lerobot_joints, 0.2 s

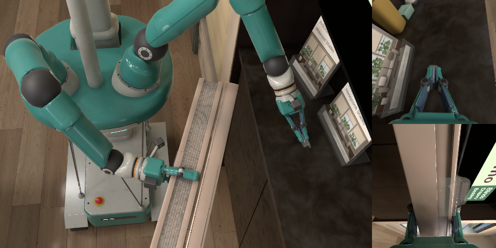R joints -31 67 100 137 61 -88, 499 284 957, 33 95 -1, -1 1 100, 43. L joints 64 13 116 106 23 12, 369 632 935, 67 34 -66, 13 -93 -34, 3. Torso joints 524. Camera 1011 189 2004, -55 8 -83, 10 99 2
{"right_j1.pos": -30.9, "right_j2.pos": 66.5, "right_j3.pos": 100.1, "right_j4.pos": 137.2, "right_j5.pos": 60.7, "right_j6.pos": -87.8, "right_grip.pos": 45, "left_j1.pos": 64.5, "left_j2.pos": 13.0, "left_j3.pos": 116.3, "left_j4.pos": 105.8, "left_j5.pos": 22.8, "left_j6.pos": 11.6, "left_grip.pos": 3, "t1.pos": 524.4}

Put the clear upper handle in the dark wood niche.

{"right_j1.pos": -30.9, "right_j2.pos": 66.6, "right_j3.pos": 100.1, "right_j4.pos": 137.2, "right_j5.pos": 61.0, "right_j6.pos": -87.3, "right_grip.pos": 35, "left_j1.pos": 64.3, "left_j2.pos": 13.4, "left_j3.pos": 115.9, "left_j4.pos": 105.4, "left_j5.pos": 22.2, "left_j6.pos": 11.9, "left_grip.pos": 28, "t1.pos": 524.5}
